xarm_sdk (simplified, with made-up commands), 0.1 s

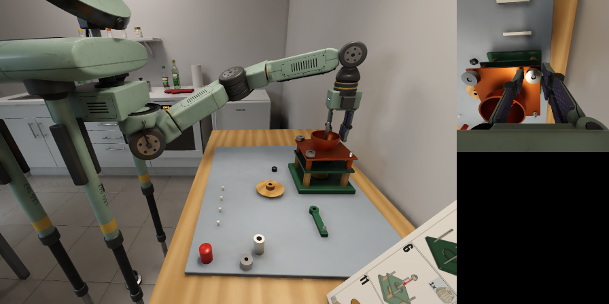R 861 58 153, 0 0 -100, 100 -4 0, 34. Base. Camera 551 -617 429, -7 89 -45, 100 6 -4
arm.set_servo_cartesian([861.1, 57.5, 153.1, 180.0, 0.2, 87.5])
arm.set_gripper_position(238)
base.move(0.0, 0.0, 0.0)

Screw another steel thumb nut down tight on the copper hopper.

arm.set_servo_cartesian([861.9, 57.3, 153.6, 180.0, 0.2, 119.5])
base.move(0.0, -0.2, 0.0)
